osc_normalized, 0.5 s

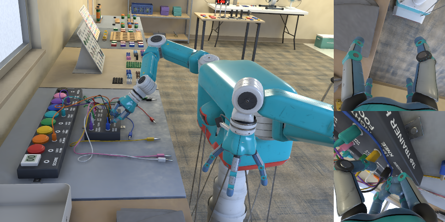R 488 -249 847, 71 11 -70, -16 99 -1, 42, tips 0 -41 110, -12 0 96, 0 15 123, 18 0 75. L 234 458 1025, 0 0 -100, -50 -87 0, 126, tips 0 73 123, 73 0 123, 0 -73 123, -73 0 123. Base. Camera 577 1105 1506, -22 -89 -41, -98 21 6

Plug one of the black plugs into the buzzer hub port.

[-0.079, 0.010, 0.013, 0.000, 0.000, 0.000, 0.35, 0.000, 0.007, -0.006, 0.000, 0.000, 0.000, 0.000, 0.000, 0.000, 0.000, 0.000, 0.000, 0.000, 0.000, 0.000, 0.000, 0.000, 0.000, -1.00, 0.000, 0.000, 0.000, 0.000, 0.000, 0.000, 0.000, 0.000, 0.000, 0.000, 0.000, 0.000, 0.000, 0.000, 0.000]
